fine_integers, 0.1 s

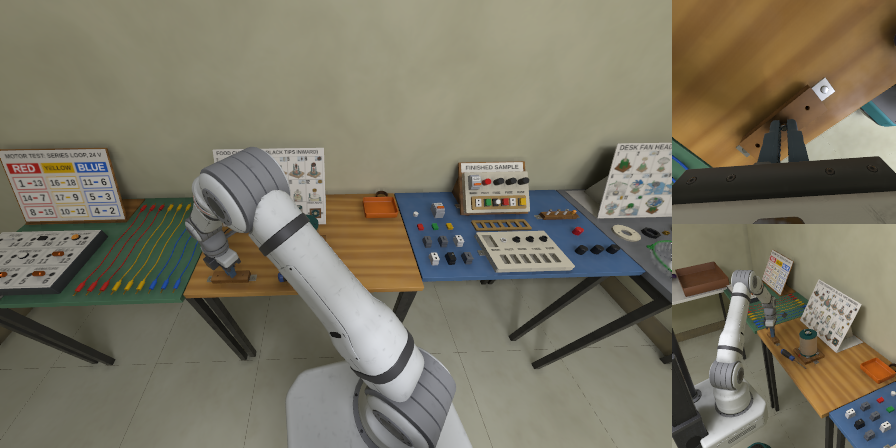R 513 378 36, 0 0 -100, -71 -70 0, 8. Base. Camera 3 133 710, 69 -15 -71, -21 -98 0
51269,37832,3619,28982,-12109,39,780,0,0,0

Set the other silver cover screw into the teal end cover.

51309,37465,4990,29191,-11824,12,4,2,0,-2
